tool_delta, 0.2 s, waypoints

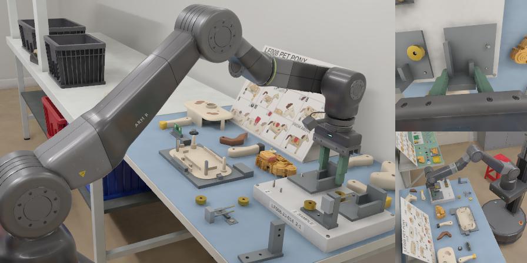R 343 482 999, 0 100 -1, -48 0 88, 47. Base. Camera 545, 1 36 93, 100 -3 0

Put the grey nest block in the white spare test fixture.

R500500502500500500489 B500500500
